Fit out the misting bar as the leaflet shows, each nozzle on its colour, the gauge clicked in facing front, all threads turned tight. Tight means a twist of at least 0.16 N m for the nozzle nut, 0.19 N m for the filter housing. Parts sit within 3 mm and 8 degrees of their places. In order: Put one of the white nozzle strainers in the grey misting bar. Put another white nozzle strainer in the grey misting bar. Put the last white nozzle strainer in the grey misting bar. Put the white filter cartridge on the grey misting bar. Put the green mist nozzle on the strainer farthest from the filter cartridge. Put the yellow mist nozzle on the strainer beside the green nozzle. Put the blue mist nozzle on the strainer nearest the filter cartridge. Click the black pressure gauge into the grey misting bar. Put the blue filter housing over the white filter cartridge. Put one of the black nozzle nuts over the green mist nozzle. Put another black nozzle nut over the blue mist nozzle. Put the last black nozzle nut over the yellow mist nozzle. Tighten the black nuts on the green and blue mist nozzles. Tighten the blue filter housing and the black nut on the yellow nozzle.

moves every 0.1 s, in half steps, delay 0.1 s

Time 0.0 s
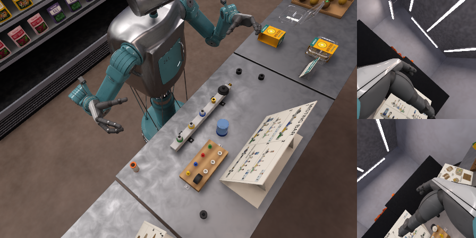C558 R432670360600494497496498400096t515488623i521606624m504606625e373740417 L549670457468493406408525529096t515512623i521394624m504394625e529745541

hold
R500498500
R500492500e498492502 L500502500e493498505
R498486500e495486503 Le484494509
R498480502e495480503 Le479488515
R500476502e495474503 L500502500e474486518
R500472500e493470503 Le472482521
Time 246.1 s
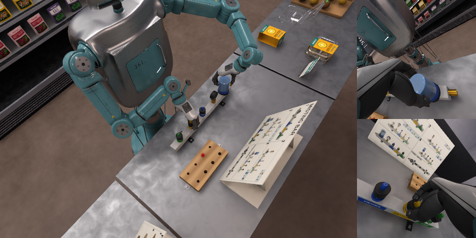C558 R491744392500600500558500419035t516522625i521570625m504572625e416718376 L534736444500600500599500489059t517493625i521417626m504419626e538676503

Rt500501500i500501500m500500499 Li500499500
R500490500t500496500i500505500m500505500 L500490500
R500478500t500494500i500506500m500506500 L500476500
R500466500 L500462500
R500460498 L500454500
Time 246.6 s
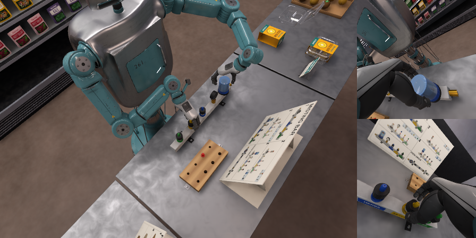C558 R491742392500600500558500419049t515515625i521579625m504579625e416717375 L534733444500600500599500488068t516495625i521412626m504411626e539675503

R502450486503504496500 L509448497502484500500
R505442472505508493500e508504514 L518444493506460499500
R504440454506512489500e499512526 L528448491510444500500
R505444436508516487500e498504510 L534458490512436502500
R507450428506518487500 L539466489511432504500
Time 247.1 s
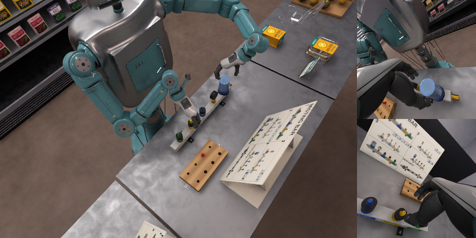C558 R491728386505600503554500416054t515512624i521582625m504582625e419717377 L537720443500600504599499513068t516495625i521412626m504411626e540670506

R508458430506516487500 L541470487511432506500
R506466444504512491500 L543474489509436506500
R505472458503508492500 L542476491507442505500e501484514
R502482476 L538476491505452505500e502482511
R502494490 L534476492503462505500
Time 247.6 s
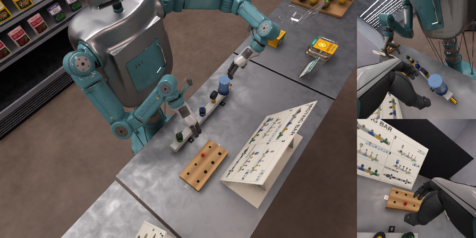C558 R494718370516598508543500410054t515512624i521582625m504582625e419715373 L548712440490599511574500567068t516495625i521412626m504411626e540666510

L521484494502478502500
R500500500 L509492497502492500500
hold
hold
hold
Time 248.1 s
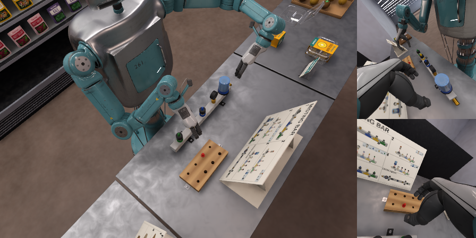C558 R494717369517598508543500410054t515512624i521582625m504582625e420715373 L552708439486598511561500579068t516495625i521412626m504411626e540664511

hold
hold
hold
hold
hold
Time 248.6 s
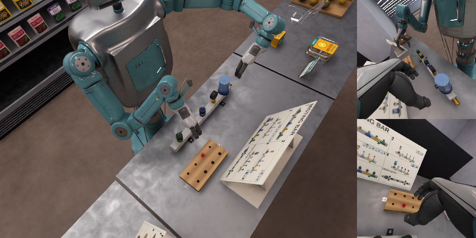C558 R494717369517598508543500410054t515512624i521582625m504582625e420715373 L552708439486598511561500579068t516495625i521412626m504411626e540664511

hold
hold
hold
hold
hold
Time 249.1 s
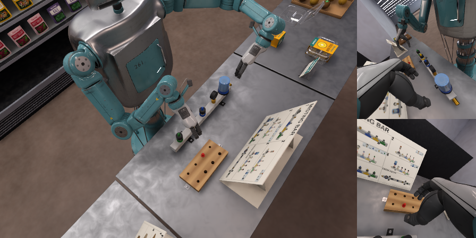C558 R494717369517598508543500410054t515512624i521582625m504582625e420715373 L552708439486598511561500579068t516495625i521412626m504411626e540664511

done
